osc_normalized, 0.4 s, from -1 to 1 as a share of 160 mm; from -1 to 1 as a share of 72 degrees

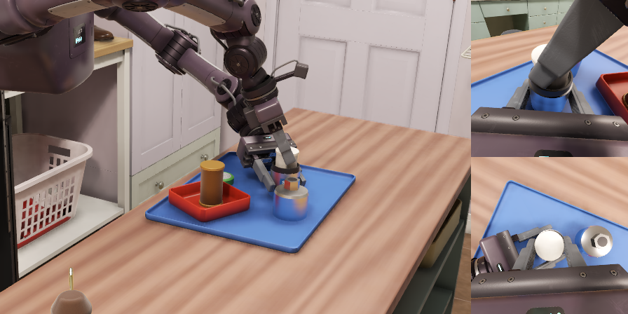R 566 -81 94, 43 8 -90, 19 -98 0, 44. L 568 -85 33, 48 -79 -39, -85 -52 0, 58. Base. Camera 602 -1488 591, -9 94 -34, 99 11 5

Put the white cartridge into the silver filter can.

[-0.002, -0.001, -0.016, 0.000, 0.000, 0.000, -0.17, 0.000, 0.000, 0.000, 0.000, 0.000, 0.000, 0.12, 0.000, 0.000, 0.000]
